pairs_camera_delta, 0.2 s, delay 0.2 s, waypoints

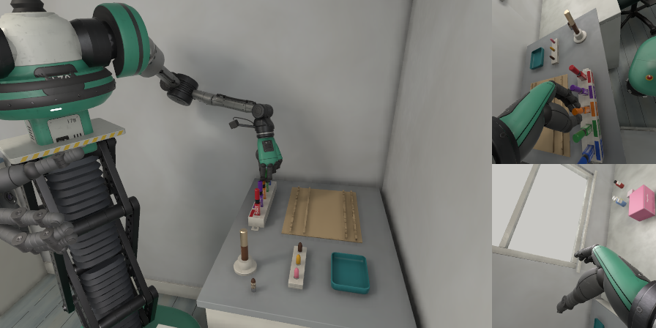R -218 26 382, 97 -25 5, 21 66 -72, 96, tips 15 -12 123, 21 106 124, 4 106 125, -13 107 122, -28 104 102. L 59 42 1088, -2 76 65, -22 -64 74, 10, tips 15 -34 124, 23 -59 125, 6 -59 125, -10 -42 57, -22 -42 51. Base. Camera 610, -4 -91 -42

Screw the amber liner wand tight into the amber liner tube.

R: position x=+0 y=+0 z=+0 | L: position x=-1 y=+0 z=+0 rotation rx=-1.9 ry=-23.7 rz=-11.5 grip=+5 thumb thumb_x=+0 thumb_y=+3 thumb_z=-1 index index_x=+0 index_y=-3 index_z=+1 middle middle_x=+0 middle_y=-3 middle_z=+0 ring ring_x=+0 ring_y=+1 ring_z=+1 little little_x=+0 little_y=+1 little_z=+0 | base forward=+0 left=+0 turn_left=+0.0
